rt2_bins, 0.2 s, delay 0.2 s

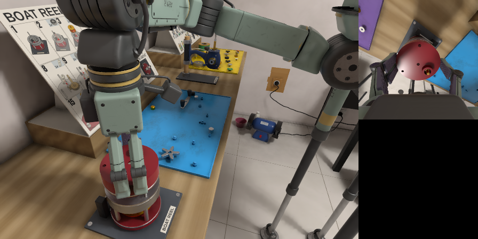R 682 262 129, 0 0 -100, 31 -95 0, 95. Camera 586 512 387, 5 -84 -55, -100 -6 1

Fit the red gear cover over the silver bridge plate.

0 128 128 127 128 128 128 74
